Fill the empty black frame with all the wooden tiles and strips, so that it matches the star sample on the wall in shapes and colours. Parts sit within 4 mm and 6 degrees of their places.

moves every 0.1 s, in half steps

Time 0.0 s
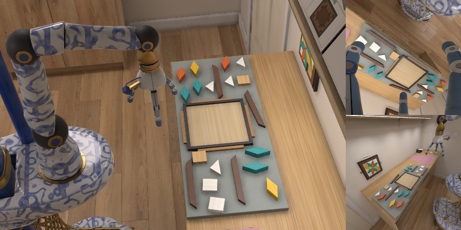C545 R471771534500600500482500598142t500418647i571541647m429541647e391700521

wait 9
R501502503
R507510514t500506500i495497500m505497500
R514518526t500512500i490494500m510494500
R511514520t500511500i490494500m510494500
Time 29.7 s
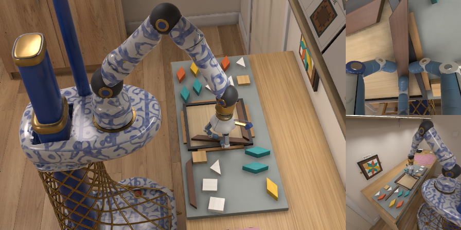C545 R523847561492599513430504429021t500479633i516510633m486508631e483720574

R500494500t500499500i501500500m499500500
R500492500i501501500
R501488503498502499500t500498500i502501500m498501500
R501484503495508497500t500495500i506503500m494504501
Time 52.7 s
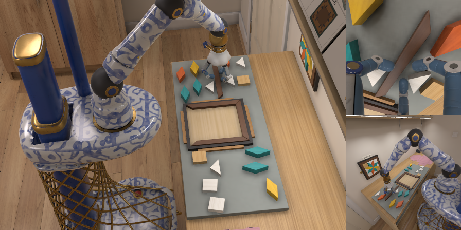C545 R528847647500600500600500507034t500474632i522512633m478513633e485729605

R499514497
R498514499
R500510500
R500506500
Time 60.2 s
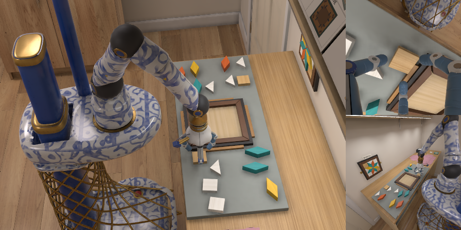C545 R503842542499600506496494600063t500460641i534520641m466520642e456714540

hold
R500500500500500500500
hold
hold
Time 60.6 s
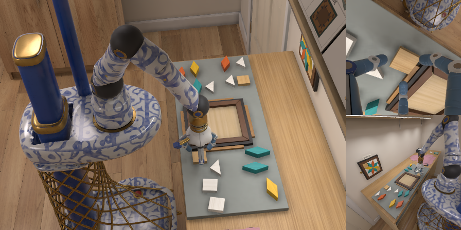C545 R504843542500600506494494600063t500460641i534520641m466520642e456714539

R498504499
R498512499
R498520499
R498526499
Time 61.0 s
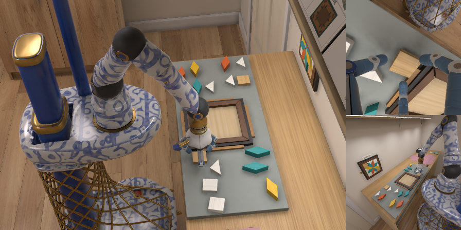C545 R503845541499600506494494600063t500460641i534520641m466520642e458715538

R499524502
R500516500
R500508500
R500502500
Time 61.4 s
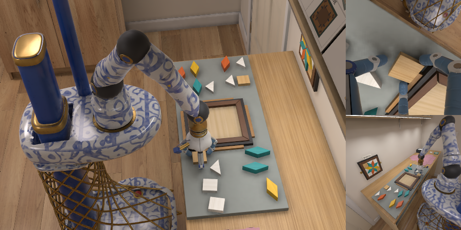C545 R503849542500600506494494600063t500461641i534520641m466520642e461717537

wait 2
Rt500502498i497498497m502499497
Rt500505495m503498496
Rt500504499i496497499m504498499
Rt500504499i495497499m505497499
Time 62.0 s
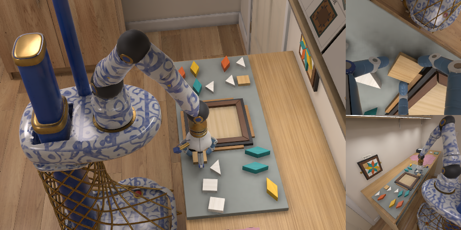C545 R503849542500600506494494600057t500464638i532518639m468518639e461717537

hold
Rt500502499m504498499
hold
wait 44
R497500493
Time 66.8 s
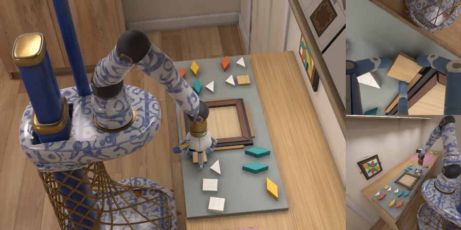C545 R503849542500600506494494600052t500467638i530517639m469517639e461717537

R493500488
R493500486
R493500488
R496500492
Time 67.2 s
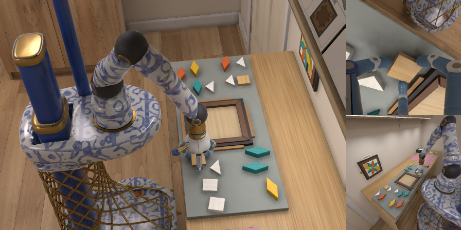C545 R502849539500600506494494600052t500467638i530517639m469517639e459717536

hold
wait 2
R500498500t500499501m503499500
Rt500497502i500501501m500501501
R500496500t500495503i504503503m497503503
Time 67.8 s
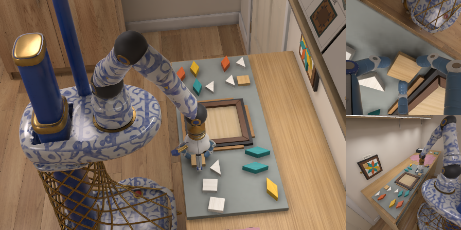C545 R502849539500600506494494600053t500466639i530517639m469517640e459717536

R500494500t500494504i505504504m496504503
R500490500m496503503
R500486500m498502501
R500480500t500499500
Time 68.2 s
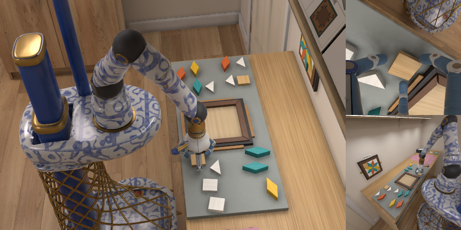C545 R502847539500600506494494600064t500460643i535520643m465520643e457716537

R500474500
R500480500
hold
hold
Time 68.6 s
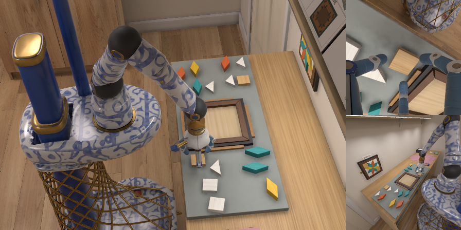C545 R502843539500600506494494600065t500460643i535520643m465521643e455714538

hold
R501498491500510500500t500501499m500499500
R505494479500520500500i499500499m501499499
R512492457500540500500
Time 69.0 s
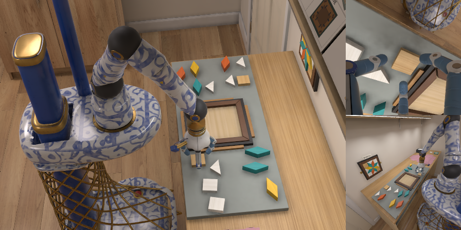C545 R502843537500600506501494600064t500460642i535520643m465520643e455714538

R519492440499556502500
R523496426497572501500i500500499
R525502418498580499500
R522506421500576500500
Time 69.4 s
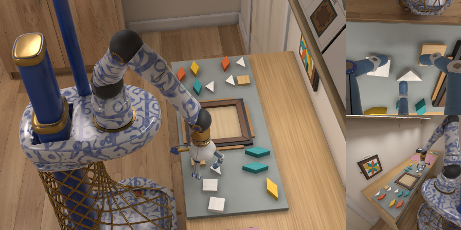C545 R506842522503600505548494588063t500461642i534520642m466520642e456716535

R520510431500564500500
R515510450498546499500
R509508470498530499500
R503502485
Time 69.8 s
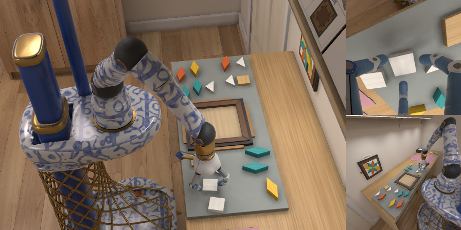C545 R510844511504600504576494565063t500461642i534520641m466520642e459720532

hold
R500500500
R499500502500500500500
hold
R500504500
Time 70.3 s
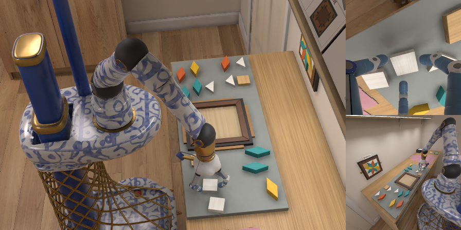C545 R510844510504600504577494563063t500461642i534520641m466520642e459720532

R500510500
R500516500498500499500
R500522500
R500518500
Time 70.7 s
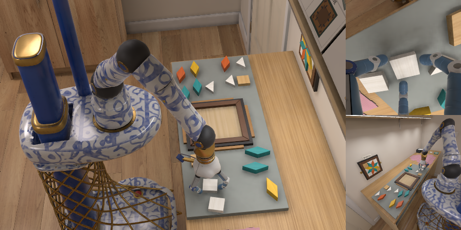C545 R510847510505600503577494564063t500461642i534520641m466520642e461721531

R500512500
R500506500
hold
R500500500
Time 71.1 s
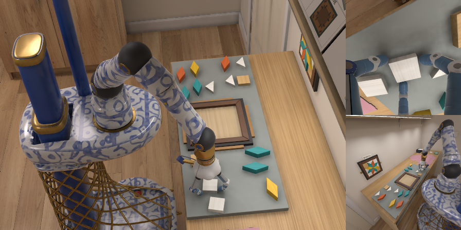C545 R510849510505600503577494564063t500461642i534520641m466520642e462722530

hold
Rt500502498i498498497m502499497
Rt500505494i496497494m504498494
Ri496497494
Ri496498494m504498494
Rt500501503i498499501m502498501
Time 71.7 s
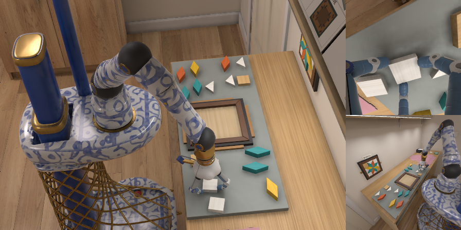C545 R510849510505600503577494564055t500464637i531518636m469519637e462722530

Rt500502504i496498502m505496501
R500498500t500503502i497498502
R500490500t500505497i496497498m505497497
R499480502
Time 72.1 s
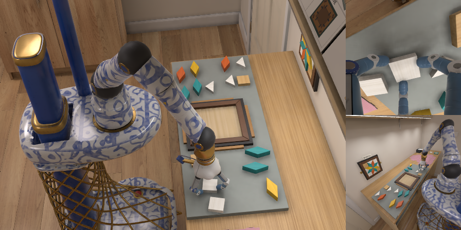C545 R510848510505600503577494564053t500464640i529517637m471517638e461722531

R498466513500494500500
R498456528500484500500m502497499
R497458554499470502500
R498466578499456502500i496496498
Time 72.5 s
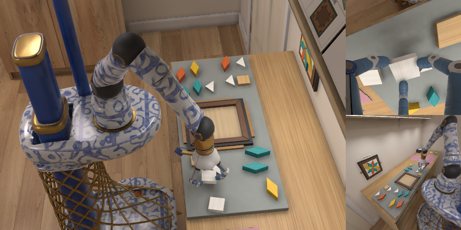C545 R509841514505600503572494569052t500465638i529517636m471517636e457716536

R496480601499442502500
R494492612499434502500
R495498618499432502500
R494500619501432503500
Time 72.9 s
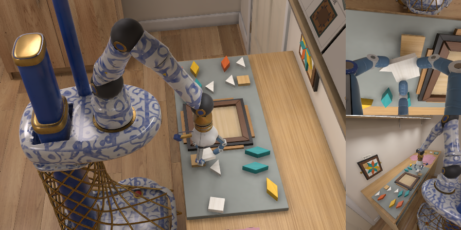C545 R509837539502600503531497595052t500465638i529517636m471516636e457711545

R493500616502432501500e509494523
R494500619502432501500e511496522
R494500619502432501500t500505499i497496499
R494500619503432502500
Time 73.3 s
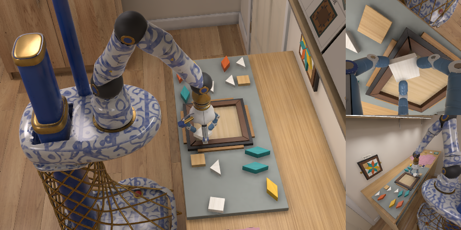C545 R507837564499600503482497598052t500465638i529517636m471516636e460710551

R495502618503434502500
R493506616503434502500
R494512605504440501500
R496518591504448501500
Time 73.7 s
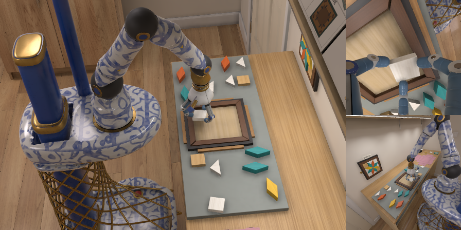C545 R506839588497600503439495579052t500465638i529517636m471517636e467712557

R497520565504462501500t500505498i498495498m502498499
R498516542503478499500
R499508519503490499500
hold
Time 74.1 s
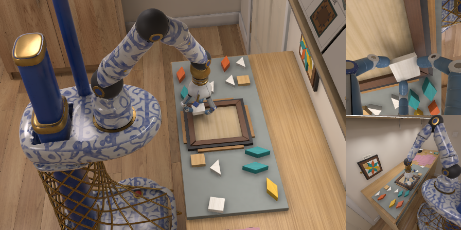C545 R506842597496600504425494566052t500465638i530517636m471517636e474715559

hold
hold
hold
R501502498502500504500
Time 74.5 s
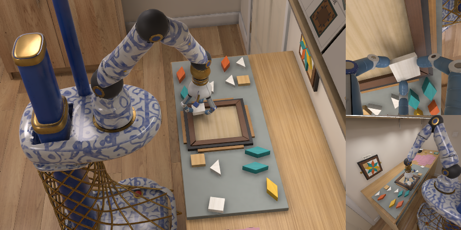C545 R506842598496600504425494566052t500465638i530517636m471517636e474715559

R504506498508502510500
R505508496512502515500
R504510493513502516500
R503510495511502512500
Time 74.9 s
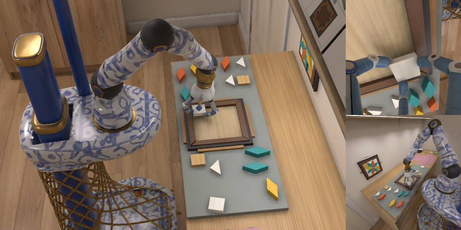C545 R506844597487598511427482566052t500465638i530516636m471517636e477721552

R501510498t500504498i496496498m502497499
R499510502
R499510502
R500510500
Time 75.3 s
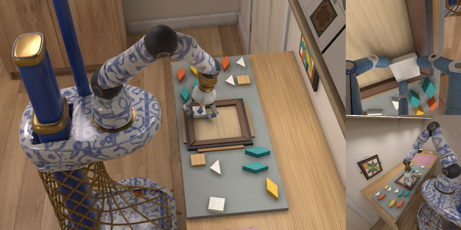C545 R506846597484598514428479566052t500465637i530516636m471517636e480723550

R499506502
R498502503
R497500501
hold
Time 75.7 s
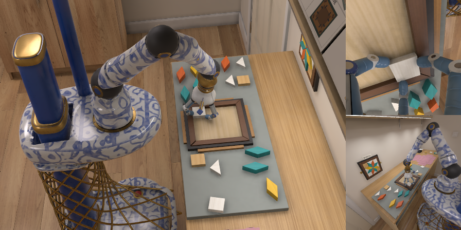C545 R506847597484598514427479566052t500465637i530516636m471517636e480724550

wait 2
Rt500502499i498498499m501499499
Rt500499500i499500500m501500500
R500496500t500499501i501500501m499500501
R500492500t500498503i502501503m498501503
R500490500i503501504m497501504
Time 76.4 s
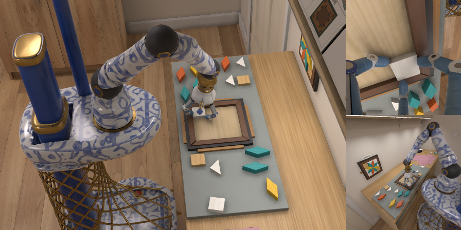C545 R506846597484598514428479566054t500464638i531517637m471517637e480723550

R500488500t500497504i503502504m497502504
R500480500t500498502m497502502
R502474501i501501501
R509468508499508502500
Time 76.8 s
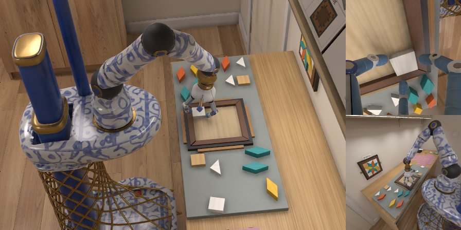C545 R506842597485598514428479566062t500461642i534519641m467519641e477721550

R520468521497516501500i500501500
R538478540493532500500
R555492557490546500500
R573498574488558499500
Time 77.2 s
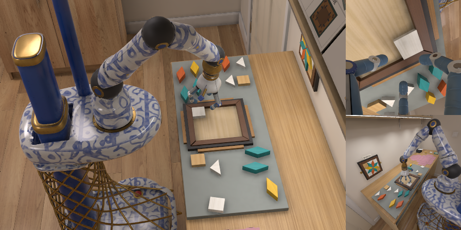C545 R514838605487598512444482581062t500461642i534520641m466520641e479720557

R581500584489566498500
R583500588489570495500
R585500589489572495500
R586504587492570494500
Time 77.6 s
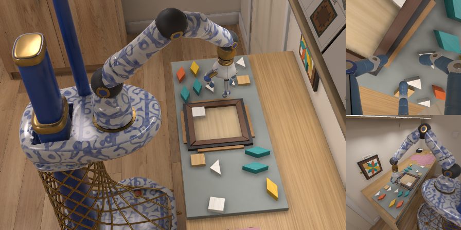C545 R531838622493599509489491599062t500461642i534520641m466520641e488725575

R584508586493570493500
R577518579496566492500
R565526568497556493500
R547526549499540494500
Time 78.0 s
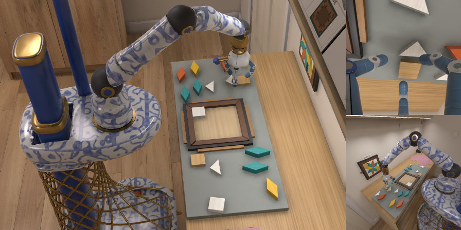C545 R547841639500600506534494594062t500461642i534520641m466520641e494735591

R530522530499524494500
R514512512498512496500
hold
R500500500501500498500
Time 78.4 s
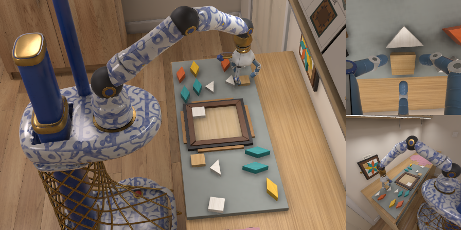C545 R552844643502600504545495589062t500461642i534520641m466520641e496739596

hold
hold
R501504498
R503508499
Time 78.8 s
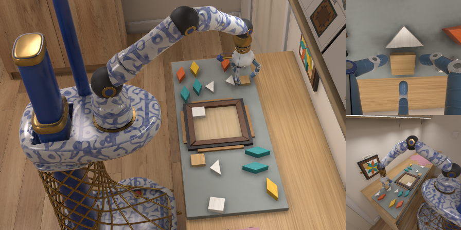C545 R552844643503600505544494590062t500461642i534520641m466520641e496739596

R502516501
R500520500
R500518500
R500512500
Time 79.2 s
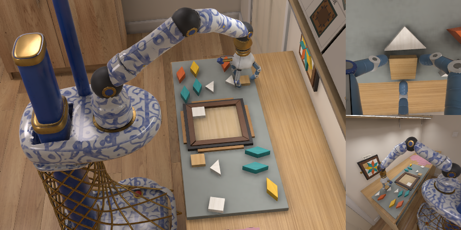C545 R552848643503600505544494590062t500461642i534520641m466520641e497741597

R500506500
hold
hold
Rt500503496i496498495m504498495
Rt500504497i497499500m502499500
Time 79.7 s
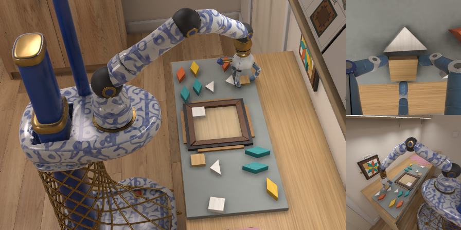C545 R552849643503600505544494590060t500462641i533519640m467519640e497741597

Rt500505499i494497499m505497499
Rt500504499i495497499m505497499
R501498498i495496498
R504500493m503498499
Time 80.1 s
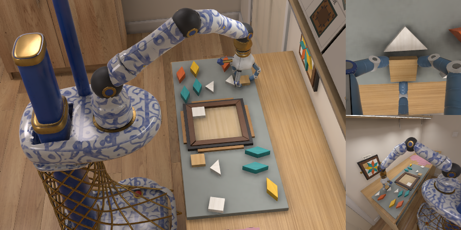C545 R552849643503600505544494590053t500465639i530518639m471517639e497741597

R507500490
R507500490m502499500
R504500493t500502500
hold
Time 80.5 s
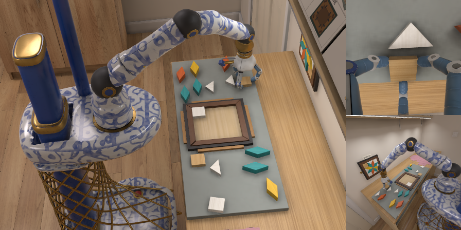C545 R553849641503600505544494589053t500464639i530518639m471517639e498742596

hold
hold
R500498500t500502500i498498500m501500500
Rt500500499i500500501m501500500
R500496500t500499501i501500501m499500501
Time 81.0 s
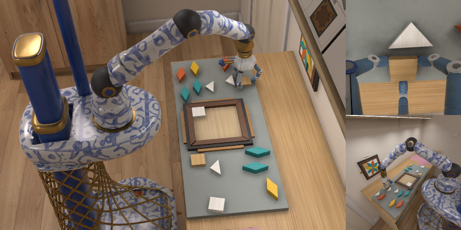C545 R553849641503600505544494590054t500464639i531519640m471517639e498742596

R500492500t500498502i501501502m498501502
R500490500t500498503i502501503m498501504
R500486500t500499502m499501502
R500480500t500498502m498501501
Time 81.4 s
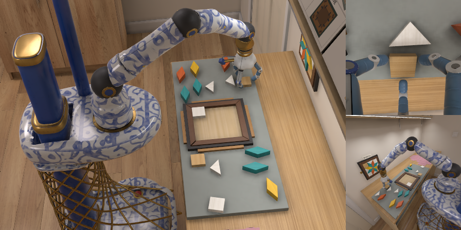C545 R553847641503600505544494590059t500462642i533520643m468518642e497740596

R498474499t500498501i501500500m498502500
R498480499i502500499m497502500
Ri502500500
hold
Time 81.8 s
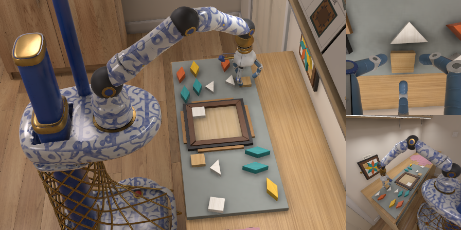C545 R553843641503600505544494590064t500460643i535520643m466520642e496738595

hold
R501500498500506500500
R499500497500514500500t500503500i496498499m504498499
R499500497500526500500t500501498i499500498m500500499
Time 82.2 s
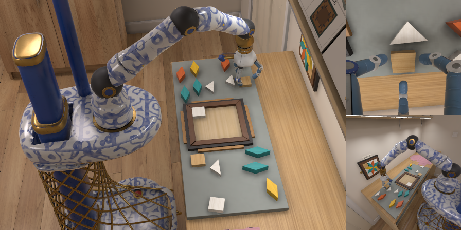C545 R553843640503600505550494586061t500461643i534519642m467519642e496738595

R499502494500534500500t500502499i497498499m503498499
R498504496500530500500t500504499i495497499m505497499
R499504497500520500500t500499500i501501500m499501500
hold
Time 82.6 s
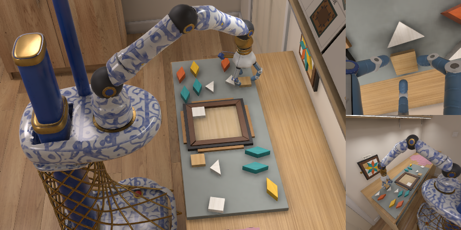C545 R553844640504600504565494576055t500464642i531517641m470517641e495737597

hold
R498500499m498501500
hold
hold
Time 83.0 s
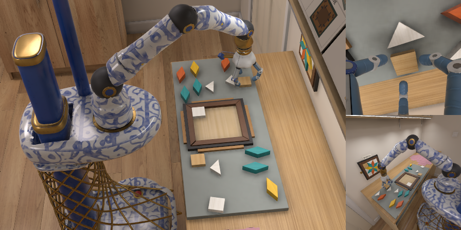C545 R553844640504600504566494575062t500461642i534520641m466520641e495737597

R500504500500502500500
R500510500500504500500
R498516499
R497520501
